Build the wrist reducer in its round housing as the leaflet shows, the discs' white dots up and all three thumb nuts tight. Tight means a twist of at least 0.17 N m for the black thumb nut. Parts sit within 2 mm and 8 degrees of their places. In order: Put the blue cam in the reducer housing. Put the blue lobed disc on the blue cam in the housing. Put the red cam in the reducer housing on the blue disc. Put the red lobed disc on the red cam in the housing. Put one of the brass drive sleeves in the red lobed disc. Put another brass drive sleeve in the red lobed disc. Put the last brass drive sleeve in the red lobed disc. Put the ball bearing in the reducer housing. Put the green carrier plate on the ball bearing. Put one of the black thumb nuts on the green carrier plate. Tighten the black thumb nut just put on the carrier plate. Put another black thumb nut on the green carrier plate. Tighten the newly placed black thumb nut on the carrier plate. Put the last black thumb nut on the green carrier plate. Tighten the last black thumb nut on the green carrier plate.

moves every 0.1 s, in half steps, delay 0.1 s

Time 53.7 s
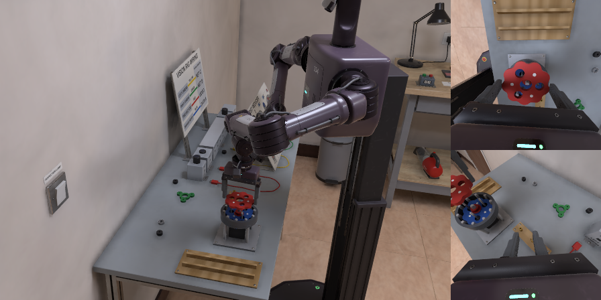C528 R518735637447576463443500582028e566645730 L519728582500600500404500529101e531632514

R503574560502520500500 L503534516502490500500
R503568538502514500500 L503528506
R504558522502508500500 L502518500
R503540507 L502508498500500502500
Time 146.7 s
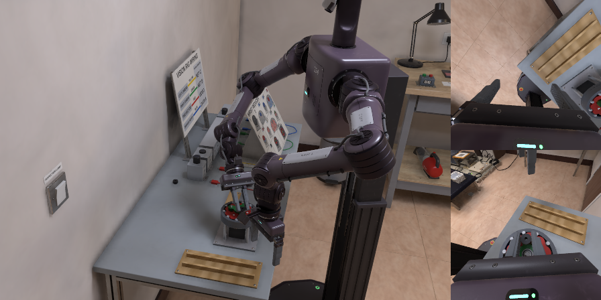C528 R522736577521567429404500471022e531664694 L535730518501600501453500588109e583623476

R503498504500500500510
R503498504500500500508
hold
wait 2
R500500500504500501500
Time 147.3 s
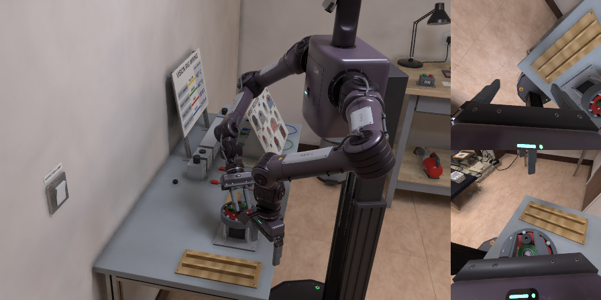C528 R522736577521567429404500471031e531664694 L535730518501600501453500588109e583623476

R500500500509500504500
R502500502517500505500
R504500501526500507500
R502500502528500509500
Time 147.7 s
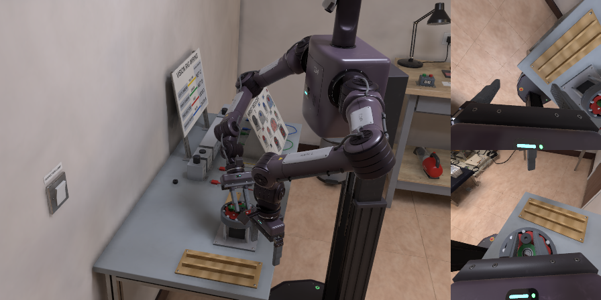C528 R522736577519575436404500471030e528663690 L535730518501600501453500588109e583623476

R502500502530500511500
R501500504532500510500
R501502504532500510500
R501502504532500510500
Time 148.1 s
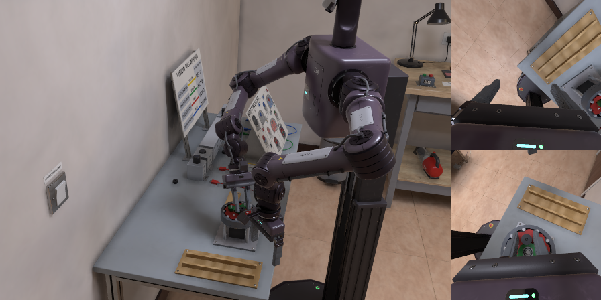C528 R522737577513589456404500471030e521660679 L535730518501600501453500588109e583623476

R503500506532500510500
R501500506532500510500
R501502506532500510500
R501502508532500508500e482470418
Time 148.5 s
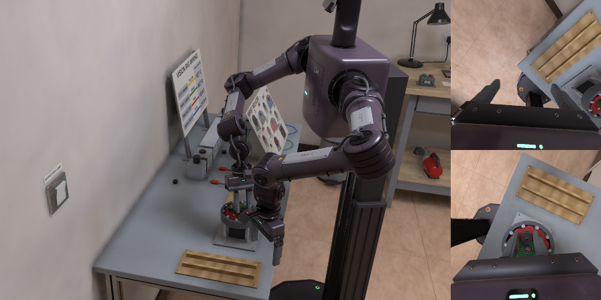C528 R522737578506598479404499471030e517657664 L535730518501600501453500588109e583623476

R501500508530500509500e482460418
R499498506522500508500e488464437
R501498504513500506500
R501498504507500503500
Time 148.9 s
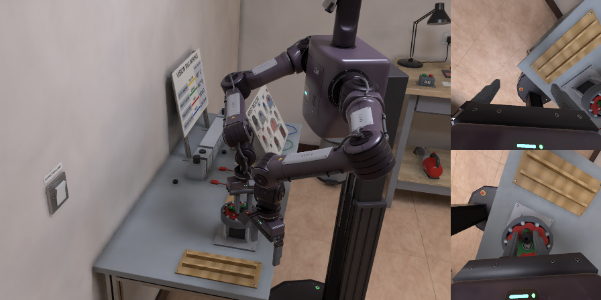C528 R521738579500600498404499471030e514650650 L535730517501600501453500588109e583623476

hold
hold
R502500502500500500489
hold
